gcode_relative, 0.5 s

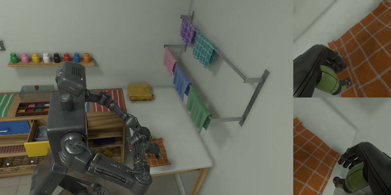R 485 -59 273, 9 0 -100, 100 3 9, 30, tips 15 24 124, 21 70 125, 4 69 125, -13 70 122, -28 72 109. L 488 131 187, 3 -1 -100, -100 6 -3, 25, tips 15 -27 124, 21 -67 125, 4 -66 125, -13 -67 122, -28 -69 109. Base. Camera 131 -857 1383, 25 76 -60, 96 -25 10

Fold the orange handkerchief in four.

T1 G91 G1 X0.0 Y0.0 Z0.0 A0.0 B0.0 C0.0 S29.8
T2 G91 G1 X-0.2 Y0.3 Z-2.6 A0.0 B0.0 C0.0 S22.8
T2 M100 (thumb) -0.1 -2.1 0.0
T2 M100 (index) 0.0 2.9 0.0
T2 M100 (middle) 0.1 3.1 -0.5
T2 M100 (ring) 0.0 2.5 0.0
T2 M100 (little) -0.2 2.7 0.0
